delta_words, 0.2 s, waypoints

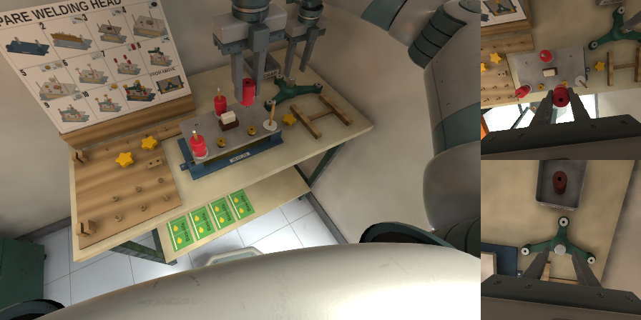R 201 451 669, 0 100 0, 90 0 44, 58. L 16 326 395, 0 100 -1, 90 1 44, 36. Base. Camera 549, 0 85 52, 100 0 0

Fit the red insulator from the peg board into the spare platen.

R right 0 L right 59 up 11 away 16 tipaway 0 close 10 B500500500
